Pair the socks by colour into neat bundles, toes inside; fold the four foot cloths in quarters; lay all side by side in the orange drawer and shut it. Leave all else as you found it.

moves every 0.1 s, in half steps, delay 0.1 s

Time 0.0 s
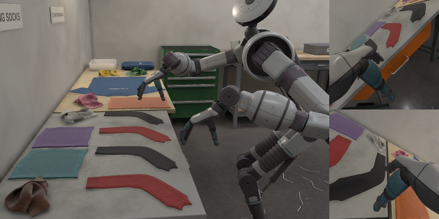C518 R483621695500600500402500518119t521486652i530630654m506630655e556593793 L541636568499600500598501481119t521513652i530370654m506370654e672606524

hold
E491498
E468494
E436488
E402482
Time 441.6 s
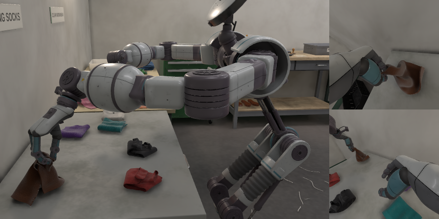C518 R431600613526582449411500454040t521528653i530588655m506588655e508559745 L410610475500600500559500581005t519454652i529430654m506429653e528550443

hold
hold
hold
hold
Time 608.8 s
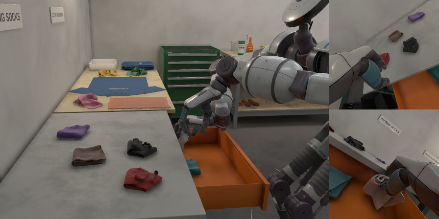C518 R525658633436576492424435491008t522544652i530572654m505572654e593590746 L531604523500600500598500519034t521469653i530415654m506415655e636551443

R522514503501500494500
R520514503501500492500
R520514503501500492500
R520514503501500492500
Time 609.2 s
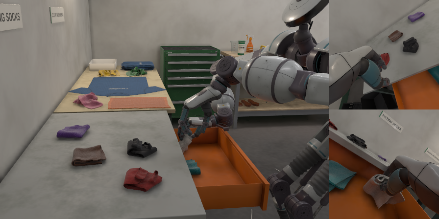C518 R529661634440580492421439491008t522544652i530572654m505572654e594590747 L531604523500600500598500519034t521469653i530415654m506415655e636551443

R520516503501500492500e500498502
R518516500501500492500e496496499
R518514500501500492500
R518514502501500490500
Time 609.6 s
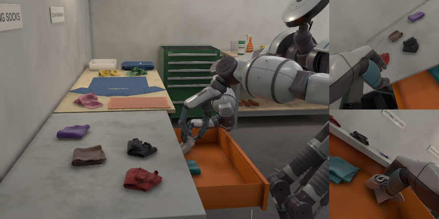C518 R534665634444583493418444490008t522544652i530571654m505572654e594590747 L531604523500600500598500519034t521469653i530415654m506415655e636551443

R518516502501500490500
R516516502501500490500
R516516502501500490500
R516516502501500490500
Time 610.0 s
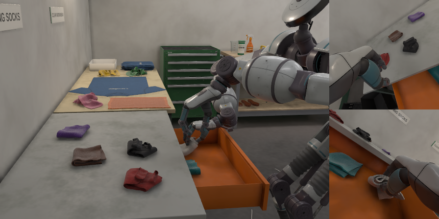C518 R538668635451587494414450490008t522544652i530571654m505572654e595590748 L531604523500600500598500519034t521469653i530415654m506415655e636551443

R516518502502500488500
R516518502502500488500
R516518502502500488500
R516518502502500488500e496494499
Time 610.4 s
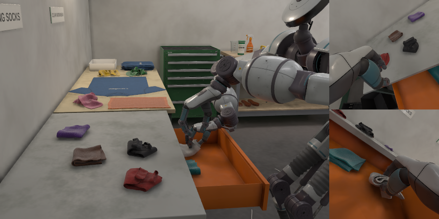C518 R541673635458591495410458489008t522543652i530571654m505572654e596591748 L531604523500600500598500519034t521469653i530415654m506415655e636551443

R514516502502500488500e494492499
R508510499
hold
R500502500
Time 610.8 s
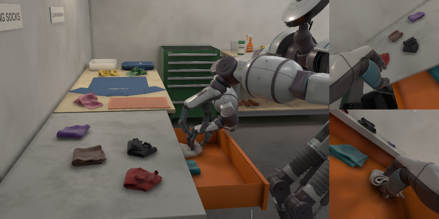C518 R543675635462593495408462489008t522543653i530571654m505572653e595590747 L531604523500600500598500519034t521469653i530415654m506415655e636551443

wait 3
R500502500500500498500
R500504500t501510497
R500504500501498496500t500508498i500496499m500499500
R500504500t500502500i500501500m500502501
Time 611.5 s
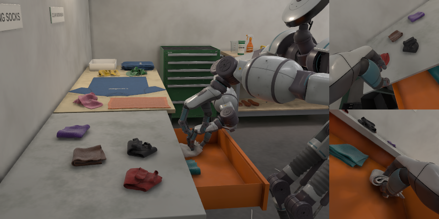C518 R543675635464593495408463489009t522542653i530571654m505572653e595590748 L531604523500600500598500519034t521469653i530415654m506415655e636551443

R498502500501500496500t500496500i500507500m500506501
R498504500501500494500t500499500i500504500m500504501
R500502500t500496500i500507501m501506501
R502500500499500496500
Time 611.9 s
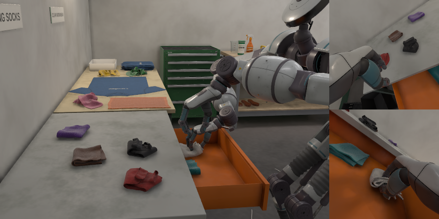C518 R543675635466594496407466488017t522539653i530576654m506576654e594589748 L531604523500600500598500519034t521469653i530415654m506415655e636551443

R504500501499500494500t500494500i500508501m501508501
R504500501501500494500t500498500i500504500m500504500
R506500501501500494500t500497500i500506500m500506500
R506500501501500494500t500499500i500503499
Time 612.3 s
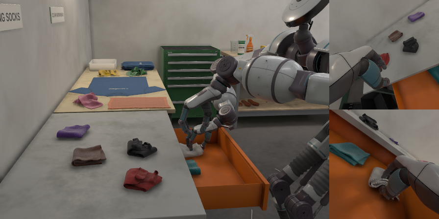C518 R545675635470595496405470488028t521535653i530583655m506583655e595588748 L531604523500600500598500519034t521469653i530415654m506415655e636551443

R506500501501500492500t500496500i500504500m500506500
R508498501501500492500t500497500i500499500m499503500
R510498501501500492500t500495500i500502500m499505500
R510498501501500494500t500497500
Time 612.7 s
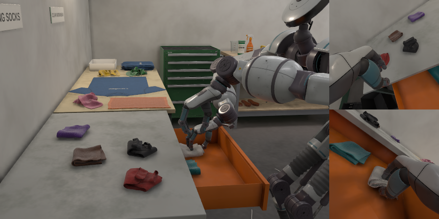C518 R547675636475597496404475488036t521531653i530586655m506589655e595587749 L531604523500600500598500519034t521469653i530415654m506415655e636551443

R512498502501500494500t500494500i500505500m500506500
R514498502501500492500t500497500i500503500m500502500
R512498502501500492500t500495500i500504500m500504499e494488501
R512498502501500492500t500498500i500501500m500501499
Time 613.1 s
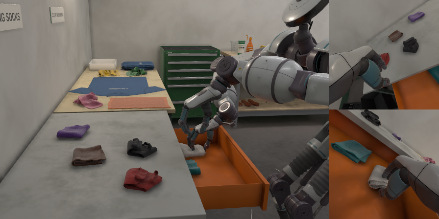C518 R550675636480598497403480488046t521526653i530591655m505594654e594585749 L531604523500600500598500519034t521469653i530415654m506415655e636551443

R508496501501500492500t500495500i500504500m501505499
R506496501501500492500t500497500i500502500m501502500
R502492500501500494500t500494500i500505500m500503501
R498488500501500494500t500497500i500502500m500499501
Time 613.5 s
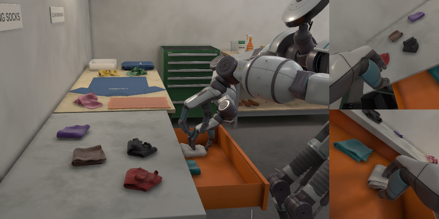C518 R551674636485599498402485488054t521522653i530595655m506598654e594584749 L531604523500600500598500519034t521469653i530415654m506415655e636551443

R494484499t501495500i500505500m500501501
R492480499501500496500t501498500i500501500m500499500
R492478499501500494500t500495500i500504500m500503500
R490476499i500503500m500503500
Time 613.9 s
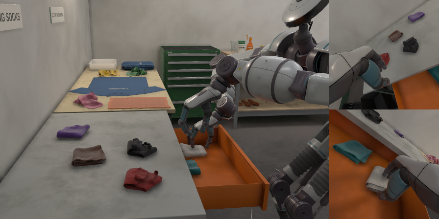C518 R550670636489599498401489488060t521518653i530598655m506598655e593581750 L531604523500600500598500519034t521469653i530415654m506415655e636551443

R494484499500500498500t500497500m500503500
hold
hold
hold
R502512500500500498500
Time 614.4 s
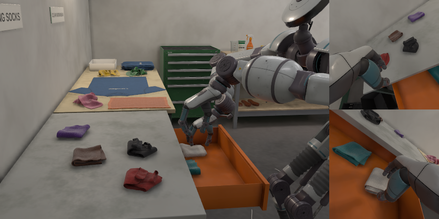C518 R549668636490599498401489488066t521515653i530601655m506601655e593580750 L531604523500600500598500519034t521469653i530415654m506415655e636551443

R506524501501500496500e495504493
R508526501
R506522501500500498500
R504522501
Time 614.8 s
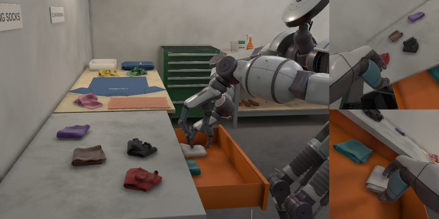C518 R550672636492600498401491488066t521515653i530601655m506601655e593581749 L531604523500600500598500519034t521469653i530415654m506415655e636551443

R500518500
R500514500
R500512500
R500510500
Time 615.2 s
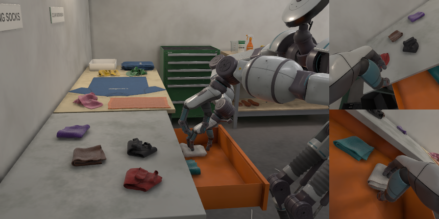C518 R551675636492600499401492488066t521515653i530601655m506601654e593583749 L531604523500600500598500519034t521469653i530415654m506415655e636551443

hold
Ri500501500
Rm500502501
hold
R490506499
R480506497m499502501
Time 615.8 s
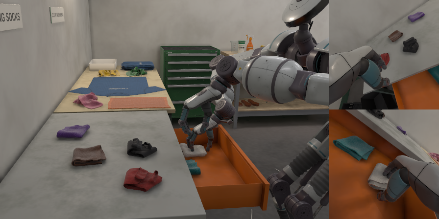C518 R550676636491600499401491488066t521515653i530601655m506600654e593583748 L531604523500600500598500519034t521469653i530415654m506415655e636551443

R474506497
R472506498e487492492
R472506498
R474506499i500501500m500503501
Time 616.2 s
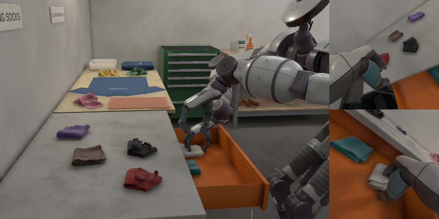C518 R545676635491600499401491488066t521515653i530601655m505600654e590582747 L531604523500600500598500519034t521469653i530415654m506415655e636551443

R474506499
R472506498
R472506496i500501500
R472506496m500503501
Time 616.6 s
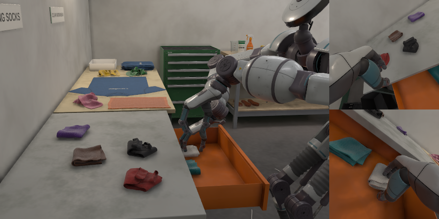C518 R539676635491600499401491488066t521515653i530601655m506601654e589582746 L531604523500600500598500519034t521469653i530415654m506415655e636551443

R474506499e487494490
R474506499
R472504498
R474506499
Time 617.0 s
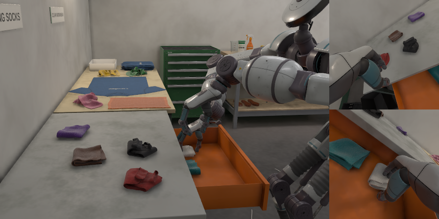C518 R534676634491600499401491488066t521515653i530601655m506601654e586581744 L531604523500600500598500519034t521469653i530415654m506415655e636551443

R484506500
R494506499
hold
Rm501503501
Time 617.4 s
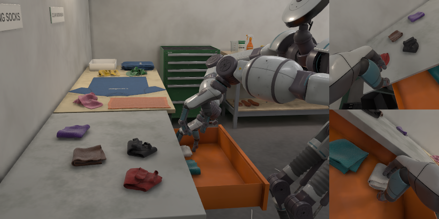C518 R531676634491600499401491488067t521515653i530602655m506601654e586581743 L531604523500600500598500519034t521469653i530415654m506415655e636551443

R500504500
R502498500
R506488501m500502501
R510480501
R512476502i500499500
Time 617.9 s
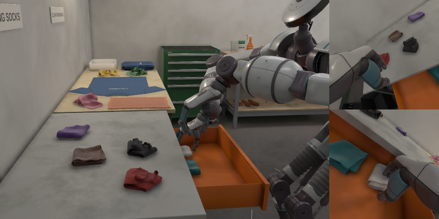C518 R532673634491600499401491488068t521515653i530602655m506604655e587580744 L531604523500600500598500519034t521469653i530415654m506415655e636551443

R516472502m500499500e503482508
R518468502m500498499
R522462503m500498499
R528462504
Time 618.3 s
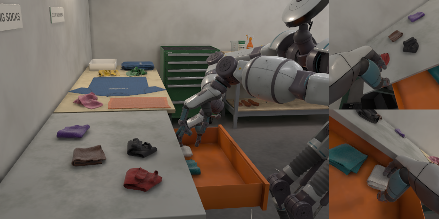C518 R536666634492600498401492488067t521515653i530601655m506602655e588577747 L531604523500600500598500519034t521469653i530415654m506415655e636551442

R528458504
R522452503e507476511
R512444502e503468510
R502436500
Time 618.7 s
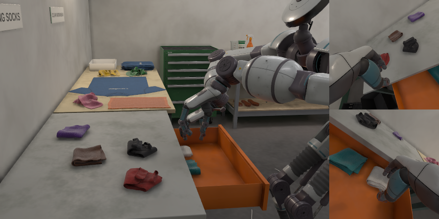C518 R541656635492600498401491488067t521515653i530601655m506602654e590572750 L531604523500600500598500519034t521469653i530415654m506415655e636551443

R496428499
R492422499
R490428499e497464504
R488438498e496464503
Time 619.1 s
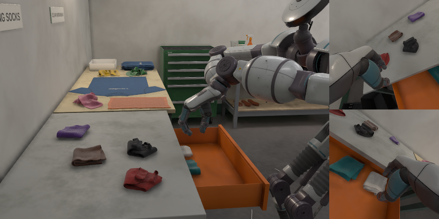C518 R540640635492600498401492488067t521515653i530601655m506602654e591565752 L531604523500600500598500519034t521469653i530415654m506415655e636551443

R482452496
R472464494
R457472492500502500500
R441474490
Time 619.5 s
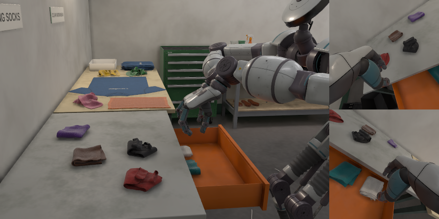C518 R534631634492600499401492488067t521515653i530601655m506602654e588561751 L531604523500600500598500519034t521469653i530415654m506415655e636551443

R425476484500502502500e469486474
R414478483e464486467
R404480481500504502500e462488467
R398482481e461492463
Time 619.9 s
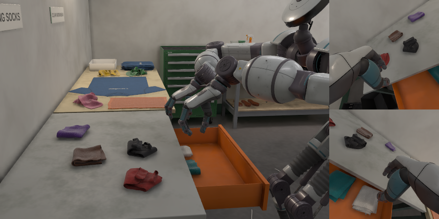C518 R516626631492600499401491490067t521515653i530601655m506602654e581558744 L531604523500600500598500519034t521469653i530415654m506415655e636551443

R394482478499502504500e458494454
R392484480499504504500e458496452
R391490482e460496452
R395494482e462498453
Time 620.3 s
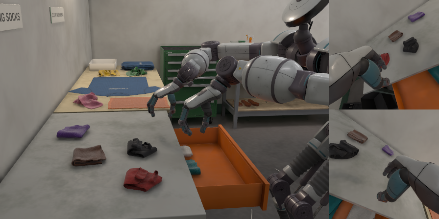C518 R493623626491600499401491492067t521515653i530601655m506602654e572557734 L531604523500600500598500519034t521469653i530415654m506415655e636551443

R401496485e466498455
R407496488499502504500e468504453
R413498489e470502454
R419500489e473500458
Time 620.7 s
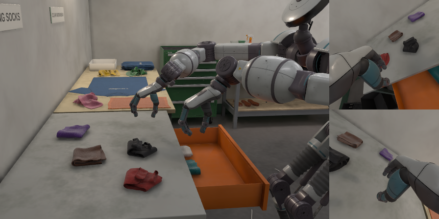C518 R472622623490600499401490493067t521515653i530601655m506602654e565557724 L531604523500600500598500519034t521469653i530415654m506415655e636550443

R420502492
R418502491
R418504491
R421506490e475502448
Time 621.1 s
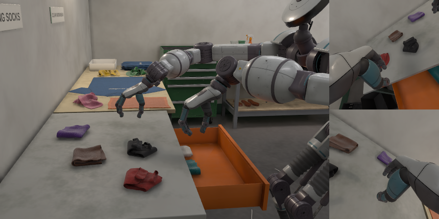C518 R455622621490600499401490493067t521515653i530601655m506602654e559558714 L531604523500600500598500519034t521469653i530415654m506415655e636551443

R423506490e473500444
R423506490e475504442
R422510492e476510438
R422510492e475512432
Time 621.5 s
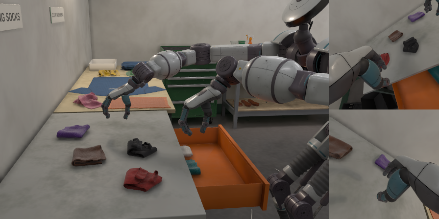C518 R438623619490599499401490493067t521515653i530601655m506602654e553558701 L531604523500600500598500519034t521469653i530415654m506415655e636551443

R424512492e479514431
R425514490e480514423
R425518490e477516410
R431518491
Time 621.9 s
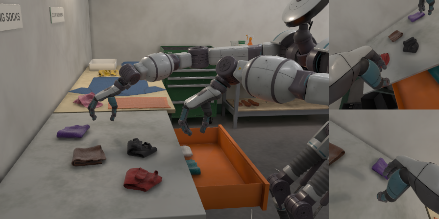C518 R421626617490600498401490493067t521515653i530601655m506602654e548561683 L531604523500600500598500519034t521469653i530415654m506415655e636551443

R456512494
R484506500
hold
hold
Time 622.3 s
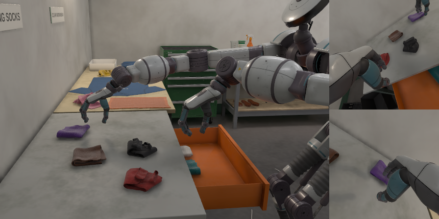C518 R416627616489599499401489493067t521515653i530601655m506602654e547563675 L531604523500600500598500519034t521469653i530415654m506415655e636551443

hold
hold
R500502498
R500502498
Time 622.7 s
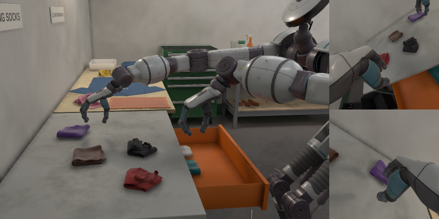C518 R416627616489599499401489493067t521515653i530601655m506602654e547563675 L531604523500600500598500519034t521469653i530415654m506415655e636551443

hold
hold
hold
B505500500
B516500500
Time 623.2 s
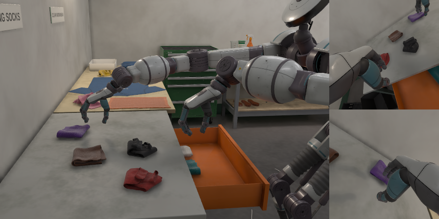C518 R415627616489599499401489493067t521515653i530601655m506602654e547563675 L531604523500600500598500519034t521469653i530415654m506415655e635551442

B526500500
B527500500
B518500500
hold
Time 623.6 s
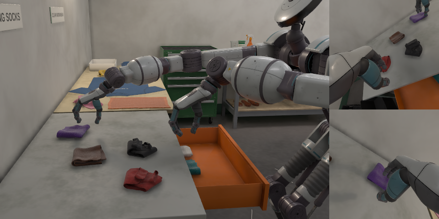C518 R404630614490599499401490493067t521515653i530601655m506602654e537563674 L519606522501600500598499519034t521469653i530415654m506415655e625551441

hold
hold
hold
hold
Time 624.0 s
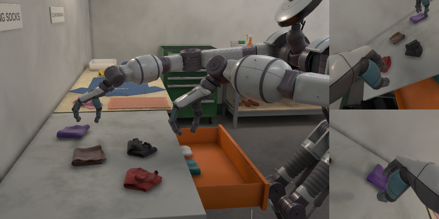C518 R406626614489599499401488493067t521515653i530601655m506602654e537563674 L522603522499600500598501519034t521469653i530415654m506415655e626551441

R494510499500500498500
hold
hold
hold
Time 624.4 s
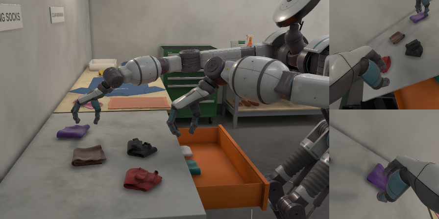C518 R406627615489599499401489493067t521515653i530601655m506602654e537563674 L521604522500600500598500519034t521469653i530415654m506415655e626551441

R486518496500508498500
R471538494500514498500
R471544488502514498500
R479534491502510498500
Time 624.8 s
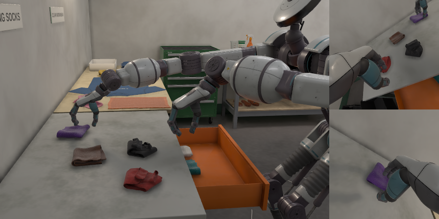C518 R401633614491600500400491501067t521515653i530601655m506602654e536566662 L521604522500600500598500519034t521469653i530415654m506415655e626551441

R490526497502506500500
R498524502
R498522502
R498520500
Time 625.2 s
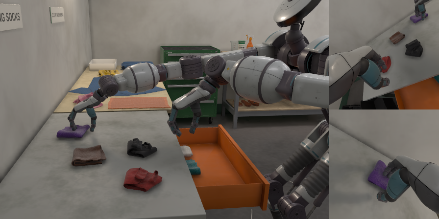C518 R400638613491600500400491503067t521515653i530601655m506602654e537569654 L521604522500600500598500519034t521469653i530415654m506415655e626551441

R498516498
R500512500m499499500
hold
hold
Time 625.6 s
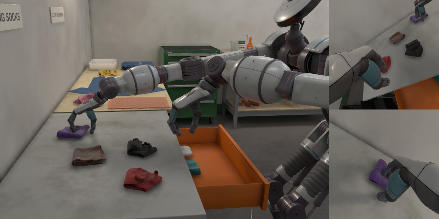C518 R400640613490600501401490503066t521515653i530601655m506601654e537570653 L521604522500600500598500519034t521469653i530415654m506415655e626551441

R500506500
hold
R502506500 Lt500501500i500499500m500499500
R508506501 L494500499
R514506500 L490500499i500499500
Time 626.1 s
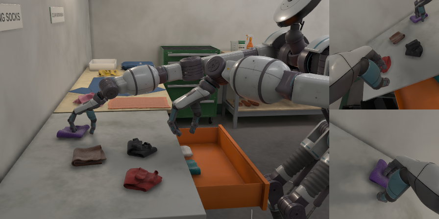C518 R400640613490600501401490503066t521515653i530601655m505601654e537570655 L521604522500600500598500519035t521469653i530415654m506414655e625551441

R518506500 L486500500t500501500
R522506501498498498500m500499500 L484500500t500502500i500499500m500499500
R524504501i501499500 L482500498
R528504502500498498500e502490549 L480500497t500502500i500498500m500498500
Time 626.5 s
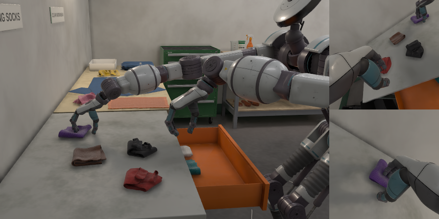C518 R404640613490599500401490502067t521515653i530602655m506602654e537570665 L518604521500600500598500519037t521471653i530414654m506413655e623551442

R532506500500498498500e502488549 L476500499
R536504501m501499501 L470502500t500502500i500498500m500498500
R540504501499496496500 L463502503
R544504502 L457502504t500502500i500499500
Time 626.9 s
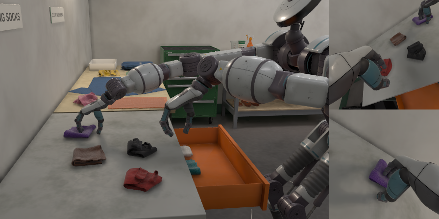C518 R411640613489599501401489501067t521515653i530602655m506602655e538568676 L513604521500600500598500519041t521472653i530411654m506411655e619551444

R550506503 L451504508500500502500i500498500m500498500
R554506501500496498500 L444504509t500502500e461498519
R556506501i500498500m499498499 L442506511t500502500i500498500m500498500e459496521
R558504502499496496500e513492552 L440504512499500504500e456500525
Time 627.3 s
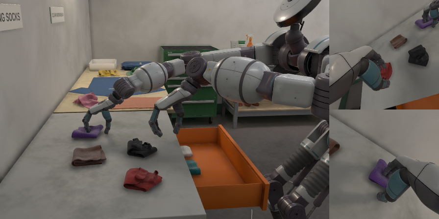C518 R421640613489599500401489498067t521515653i530602655m507602655e540567689 L502605523500600500598500519044t521474653i530410655m506409655e610551448

R563506500499496496500i499498500e514490550 L436508514t501503500i500498500m500498500e454506528
R564504500501496496500 L433508515t501502500e454504528
R566506501501496496500 L435510516497500504500t500503500i500497500m500497500
R564504502501496496500 L435506516t500501500i500499500m500499500
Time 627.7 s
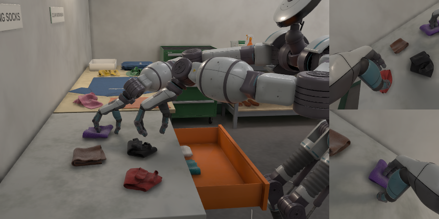C518 R434641613490599500401490496066t521515653i530601655m506601654e544566699 L488607526499600500598501519049t522477653i530407655m506407655e600552455

R564504502499496496500 L437506518499500504500t500503500i500498500m500498500
R564504502e517496539 L437508518t500502500
R564504502500496498500e515492536 L441510516t500503500i500497500m500497500
R562504502e516494534 L445508517499500504500t500501500i500499500m500499500
